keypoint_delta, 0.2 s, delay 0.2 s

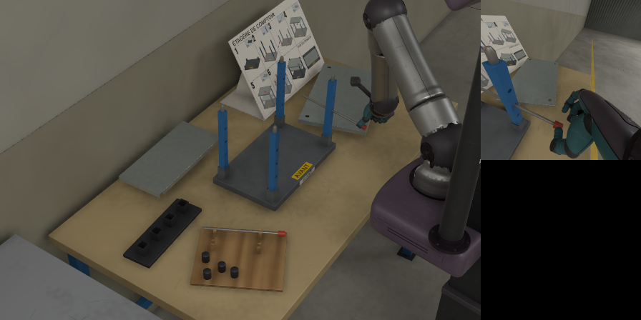R 376 1394 1888, -36 90 25, 58 0 82, 18, tips 17 24 106, 17 70 108, 7 43 74, -10 40 66, -21 39 59. Base. Camera 1564, 0 63 77, 100 0 0

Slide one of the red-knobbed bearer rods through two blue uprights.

R504501498492498498497498506t500499500i500500500m500500500r500500499l500500500 B500500500
